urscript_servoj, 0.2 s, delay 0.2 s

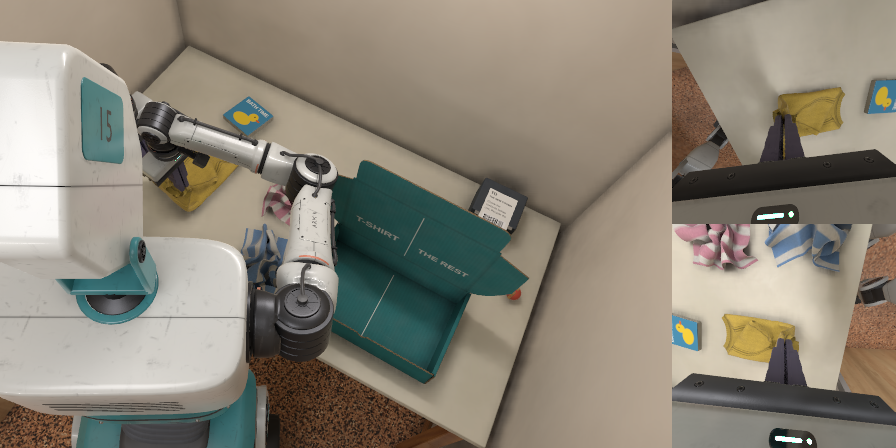R joints 73 8 -77 88 66 -98 22, 468 17 130, 12 0 -99, -80 60 -10, 2. L joints 82 26 -85 82 85 -83 -71, 532 96 130, 4 -11 -99, 80 -59 10, 5. Torso joints 403. Base. Camera -186 -204 1179, 47 -11 -88, -3 -99 11
servoj([1.2827, 0.1425, -1.3454, 1.5320, 1.1556, -1.7107, 0.3850]) # right
rq_move(251) # right
servoj([1.4318, 0.4583, -1.4905, 1.4273, 1.4759, -1.4560, -1.2460]) # left
rq_move(246) # left
set_torso([0.403])
set_base([0.000, 0.000, 0.0000])

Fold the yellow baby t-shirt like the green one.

servoj([1.3077, 0.1648, -1.4001, 1.5006, 1.1002, -1.6753, 0.3540]) # right
rq_move(255) # right
servoj([1.4062, 0.4087, -1.4784, 1.3469, 1.4298, -1.3663, -1.2713]) # left
rq_move(255) # left
set_torso([0.405])
set_base([0.000, 0.000, 0.0003])
